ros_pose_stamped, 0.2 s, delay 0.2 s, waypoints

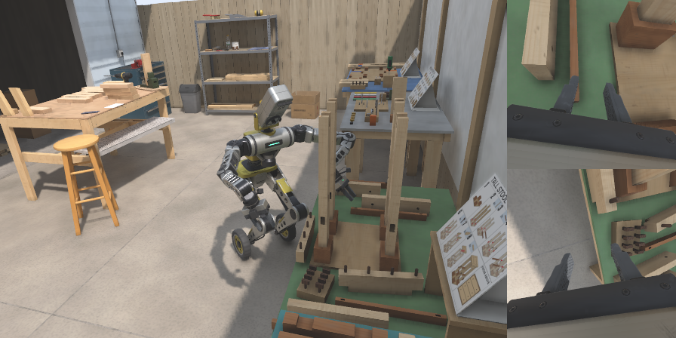R 623 -361 239, 21 35 -91, 65 65 40, 59. L 475 280 119, 62 34 -71, 51 -86 3, 40. Base. Camera 1822 -1001 1107, -82 41 -40, 47 88 -7
right_pose: {position: {x: 0.6231, y: -0.3608, z: 0.2395}, orientation: {x: 0.366, y: 0.907, z: 0.205, w: 0.033}}
right_gripper: {position: 0.0589}
left_pose: {position: {x: 0.4746, y: 0.2797, z: 0.1190}, orientation: {x: -0.889, y: -0.253, z: -0.373, w: 0.088}}
left_gripper: {position: 0.0399}
base: {forward: 0.0000, left: 0.0000, turn_left: 0.000}

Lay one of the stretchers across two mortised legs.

right_pose: {position: {x: 0.6234, y: -0.3607, z: 0.2387}, orientation: {x: 0.366, y: 0.907, z: 0.204, w: 0.033}}
left_pose: {position: {x: 0.4654, y: 0.2992, z: 0.0794}, orientation: {x: -0.866, y: -0.346, z: -0.335, w: 0.132}}
